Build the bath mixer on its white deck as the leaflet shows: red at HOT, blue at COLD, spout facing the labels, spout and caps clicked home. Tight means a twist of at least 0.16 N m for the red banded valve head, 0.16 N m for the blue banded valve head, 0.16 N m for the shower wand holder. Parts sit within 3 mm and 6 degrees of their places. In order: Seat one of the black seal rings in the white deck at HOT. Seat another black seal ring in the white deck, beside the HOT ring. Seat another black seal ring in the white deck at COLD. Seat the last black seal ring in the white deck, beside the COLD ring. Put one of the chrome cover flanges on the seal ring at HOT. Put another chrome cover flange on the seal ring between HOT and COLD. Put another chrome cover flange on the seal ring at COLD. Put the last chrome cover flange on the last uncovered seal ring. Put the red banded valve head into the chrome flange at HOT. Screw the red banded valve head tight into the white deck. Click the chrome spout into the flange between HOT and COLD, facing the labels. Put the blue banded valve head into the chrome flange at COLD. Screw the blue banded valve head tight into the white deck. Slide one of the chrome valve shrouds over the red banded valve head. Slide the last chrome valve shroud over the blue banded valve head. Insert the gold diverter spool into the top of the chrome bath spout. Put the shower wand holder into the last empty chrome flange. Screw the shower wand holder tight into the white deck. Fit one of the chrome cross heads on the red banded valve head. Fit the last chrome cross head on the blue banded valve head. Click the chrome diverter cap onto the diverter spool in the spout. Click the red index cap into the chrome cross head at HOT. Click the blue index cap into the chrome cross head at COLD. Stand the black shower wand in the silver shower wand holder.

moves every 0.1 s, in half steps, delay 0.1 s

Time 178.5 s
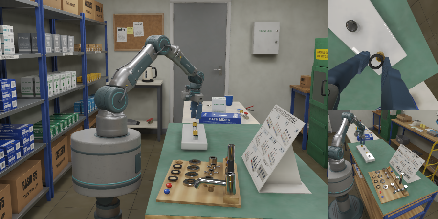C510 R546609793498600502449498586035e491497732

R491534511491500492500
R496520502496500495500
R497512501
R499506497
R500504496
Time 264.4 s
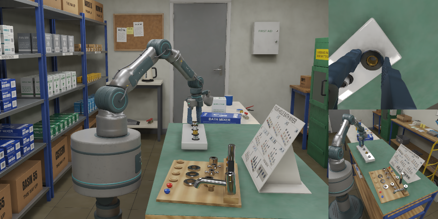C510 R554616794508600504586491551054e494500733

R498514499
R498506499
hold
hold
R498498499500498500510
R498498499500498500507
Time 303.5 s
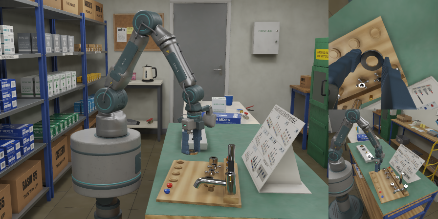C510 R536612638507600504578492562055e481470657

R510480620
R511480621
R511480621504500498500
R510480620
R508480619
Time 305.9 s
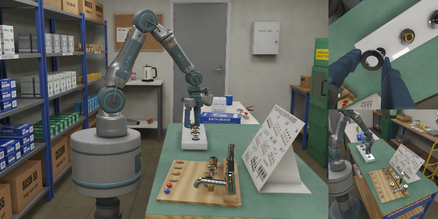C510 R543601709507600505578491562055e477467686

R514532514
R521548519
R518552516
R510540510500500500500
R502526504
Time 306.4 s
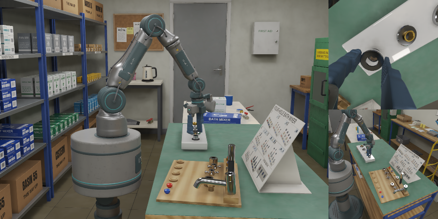C510 R547612713507600505578492562055e487473691

R498518499
R497520498
R497522498
R498520499
R498512499
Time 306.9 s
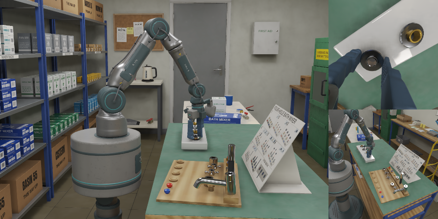C510 R547618713507600505578492562055e491476692

hold
hold
R498498499501500498510
R498498499501500498506
hold
hold
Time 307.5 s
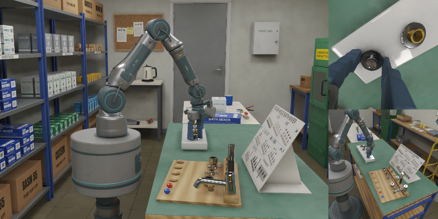C510 R547618713507600505578491562061e492476692

hold
hold
R500480500
R501462498
R504446482500496500500
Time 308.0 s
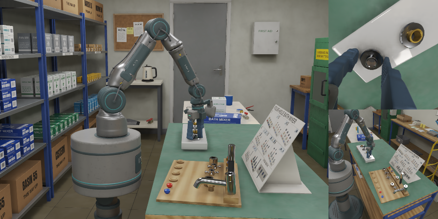C510 R548615713507600506578491562061e489475691

R509442459500490500471
R519454428501482498500
R525474406501478498500
R528488393501476499500
R529492391501474499500
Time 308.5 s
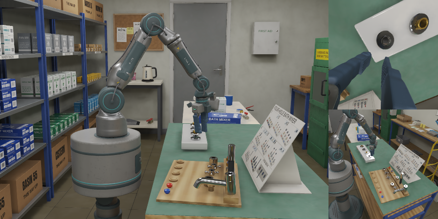C510 R553606695507599508567489573032e486471680

R529494392503474497500
R528496393500474497500
R528494391500474497500
R528494392501474497500
R528496393501474497500
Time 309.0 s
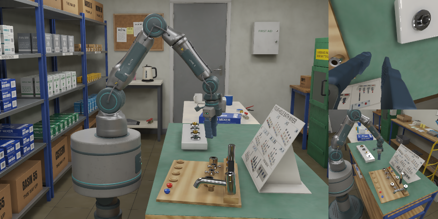C510 R561605666507599513548486587032e490474666

R529496395501474497500
R527496396502474499500
R527494395502474499500
R526494398500474500500
R523496407499478498500
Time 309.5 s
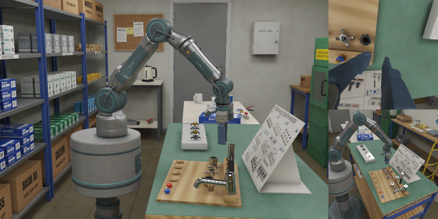C510 R569604639504598517525483595032e497481652

R517496431499484498500
R510496455500488500500
R504496481
hold
R498498502
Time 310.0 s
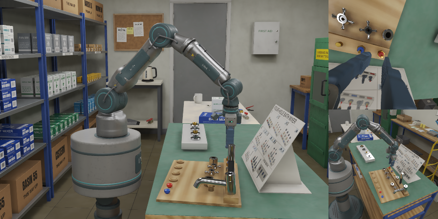C510 R572604628503598518516482597032e499485646

hold
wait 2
R499496504
R499496506
hold
hold
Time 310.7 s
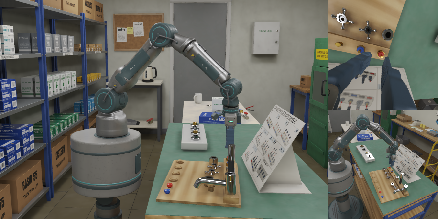C510 R572604628503598518516482597032e499485647

hold
R503516516500508500500
R505536528500516498500
R505548526500514498500
R501544512
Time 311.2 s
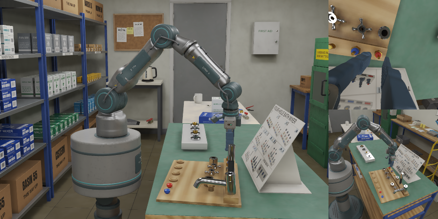C510 R573610632505598517524482595032e502487647

R499540504500502500500
R499538502
R499532502
R498528501500500500496
R496516499
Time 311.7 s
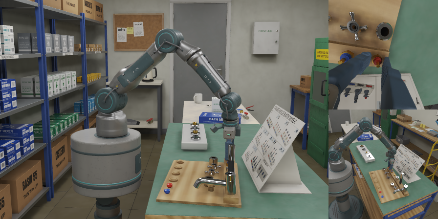C510 R573620632504598517525482595031e506491646

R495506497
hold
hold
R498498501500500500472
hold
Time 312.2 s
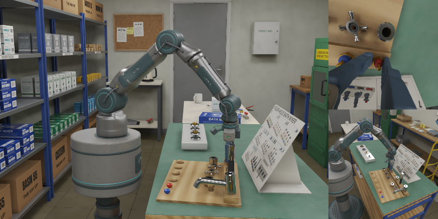C510 R573621632504598517525482595024e507492645

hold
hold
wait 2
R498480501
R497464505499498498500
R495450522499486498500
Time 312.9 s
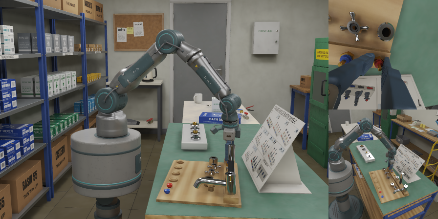C510 R573618632505598518524482595025e505490646

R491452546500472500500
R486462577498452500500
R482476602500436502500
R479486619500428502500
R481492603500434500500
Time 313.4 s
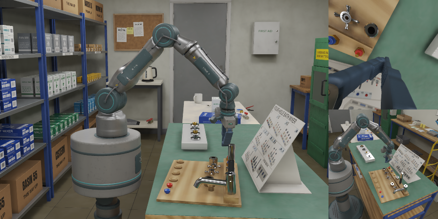C510 R570610652497598517480483596000e502484657

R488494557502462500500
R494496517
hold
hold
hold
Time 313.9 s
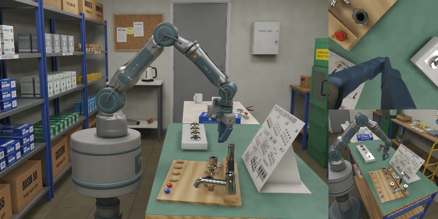C510 R568609659494598517464482592000e502484661

hold
R500492477500490500532
R505488448500480500500
R510484420500470500500
R511482406498462499500
R512480402498460499500
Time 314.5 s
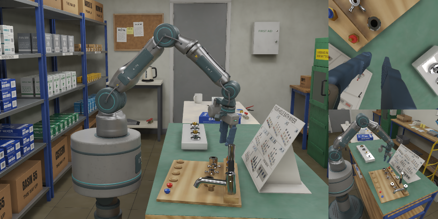C510 R570607647491598516450482585032e504486654

R511480409498464499500
R507484430499474502500
R504488456499482502500
R499494480
R499496496
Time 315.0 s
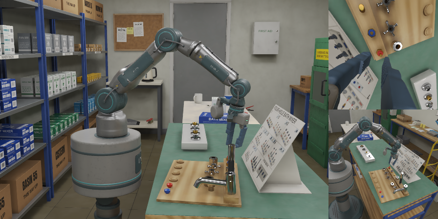C510 R573604628487598513430481569032e505490648

R499498501499500499500
hold
hold
R490516518500520500500
R483534528500538500500
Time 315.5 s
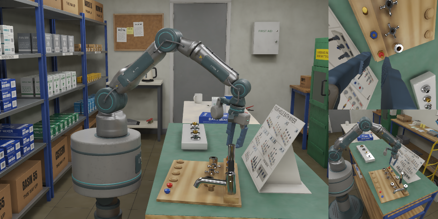C510 R573604628488598513431482570032e505490648

R486546525499532499500
R492546514498516499500
R495544507500506500500
R498538503
R497534501
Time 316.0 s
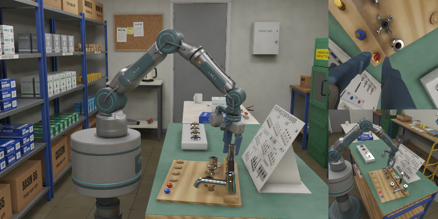C510 R570616633490598515446482582032e508493647

R497528501500500500495
R498516499
R501506498498500499468
R500502500
hold
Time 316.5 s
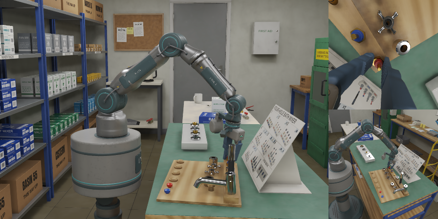C510 R570621632490598514446483582024e510495647

R499500502
hold
hold
R499482502
R499464504500498500500
R496450521500490500500
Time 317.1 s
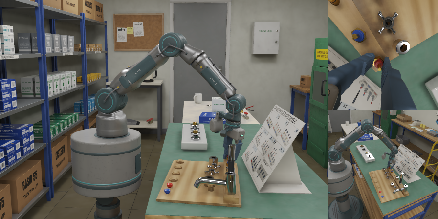C510 R571618632490598514446483582023e509493647

R491452547500478500500
R488460577500462500500
R484472599500450500500
R481482610500444500500
R480488612501442501500
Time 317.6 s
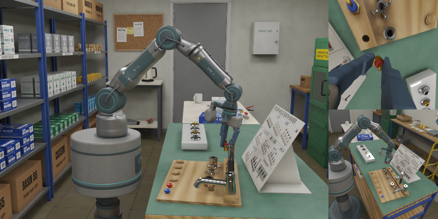C510 R567610652486599510420483558023e505486660

R481490613501442502500
R483490611500444500500
R481490611500444500500
R481490611500442500500
R482490610502442502500
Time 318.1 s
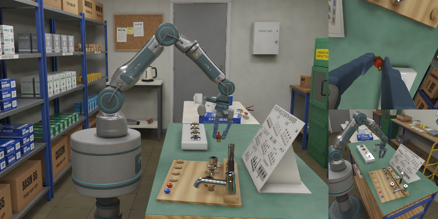C510 R563608681483598501402483510023e502483677

R483490610502444502500
R483490610502444500500
R482490609502444500500
R482490609500444500500
R483490608500444500500
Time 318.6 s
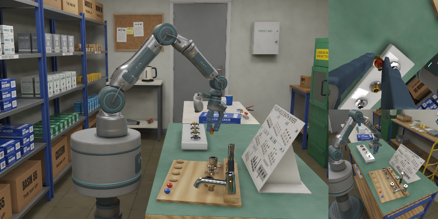C510 R559606710484598492410482459023e499482693

R483490611503442499500
R483490608503442499500
R483490607502444501500
R484490608500444500500
R484490610502444499500
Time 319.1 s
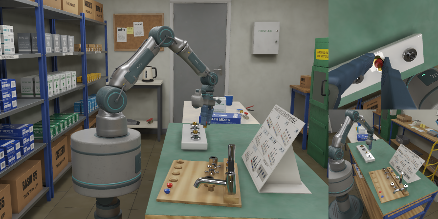C510 R555604739490598485443481420023e496485709

R483490610502444499500
R483490608503444501500
R484492609503442501500
R484490610502442499500
R483490609502444500500
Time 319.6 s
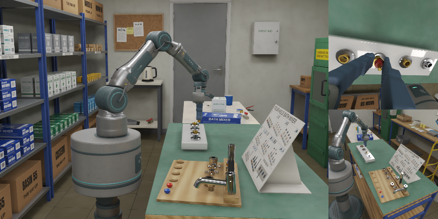C510 R551603768498598482491482402023e492491724

R483490604502446500500
R485490596502450498500
R488492573502462498500
R492494547502474498500
R496496522502488501500
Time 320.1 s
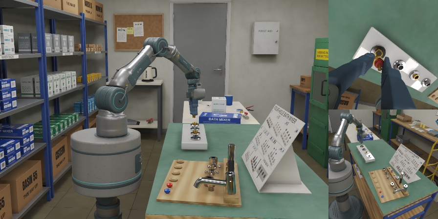C510 R548601790506598483530482406023e489498735

hold
hold
hold
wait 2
R497496495
hold
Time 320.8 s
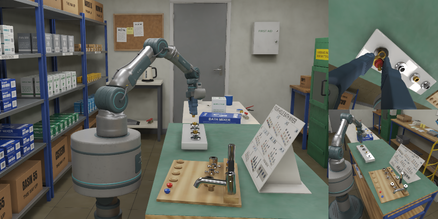C510 R548601791505598483531482406023e489498735

R497496495
hold
hold
R502514486
R506530475
R506536477500498500500
